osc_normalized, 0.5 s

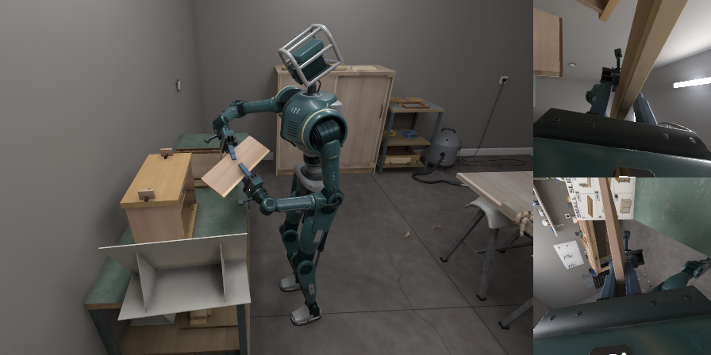R 396 52 284, -14 84 -52, 17 -49 -85, 12. L 373 95 255, 43 -74 53, -18 50 85, 38. Base. Camera 522 1214 840, -20 -85 -49, -97 23 0

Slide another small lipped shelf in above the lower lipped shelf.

[0.000, 0.000, 0.000, 0.000, 0.000, 0.000, 1.00, 0.003, -0.002, 0.002, 0.000, 0.000, 0.000, 1.00, 0.000, 0.000, 0.000]
